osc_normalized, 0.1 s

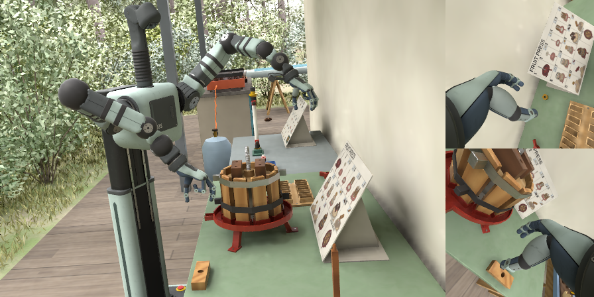R 455 -255 202, 5 -8 -100, 87 49 0, 63, tips 13 1 105, 20 77 106, 6 77 106, -8 34 55. L 577 297 386, 0 1 -100, -100 0 0, 54, tips 13 -6 104, 20 -73 106, 5 -72 106, -8 -34 55. Base. Camera 1294 -1310 686, -55 80 -24, 83 55 -10

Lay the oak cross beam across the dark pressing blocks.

[0.067, -0.118, -0.098, 0.068, 0.036, -0.001, -0.56, 0.000, 0.000, 0.000, 0.000, 0.000, 0.000, 0.000, 0.000, 0.000, 0.000, 0.000, 0.000, 0.000, 0.000, 0.000, 0.000, 0.000, 0.000, -0.35, 0.000, 0.000, 0.000, 0.000, 0.000, 0.000, 0.000, 0.000, 0.000, 0.000, 0.000, 0.000, 0.000, 0.000, 0.000]
